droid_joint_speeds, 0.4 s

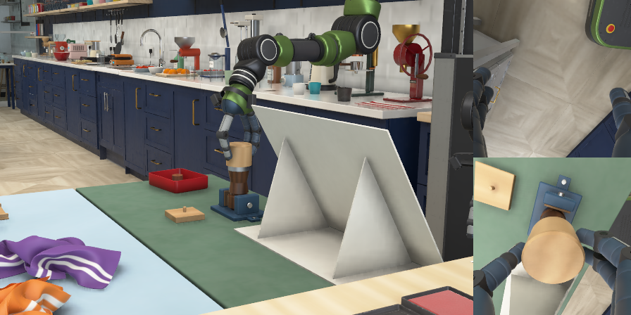R joints 12 10 79 9 -50 166, 590 -314 946, 0 0 -100, -100 2 0, 52, tips 0 -34 145, 12 34 146, -12 35 147. L joints 0 19 50 0 -109 0, 477 221 849, 0 0 -100, -100 0 0, 126, tips 0 75 145, 12 -74 147, -12 -74 147. Torso joints 830. Base. Camera 1747 592 1204, -77 -61 -18, -62 79 0

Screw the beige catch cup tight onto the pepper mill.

[0.18, 0.15, -0.19, 0.97, -0.60, -1.80, 0.51, 0.000, -0.023, 0.000, 0.000, 0.022, 0.000, 0.000, 0.022, 0.000, 0.00, -0.01, 0.01, 0.00, 0.00, 0.00, 0.00, 0.000, 0.000, 0.000, 0.000, 0.000, 0.000, 0.000, 0.000, 0.000, 0.000, 0.000, 0.000, 0.000]
